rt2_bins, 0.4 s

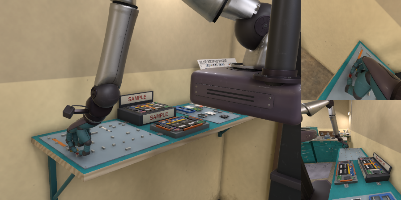R 461 289 5, -1 0 -100, 99 11 -1, 8, tips 18 30 107, 18 63 108, 6 44 71, -10 40 62, -21 39 57. Base. Camera -255 677 355, 70 -68 -21, -69 -72 3

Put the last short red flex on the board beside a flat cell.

0 128 128 141 128 128 128 255 128 128 128 128 128 128 128 128 126 128 128 127 128 129 126 128 128 128
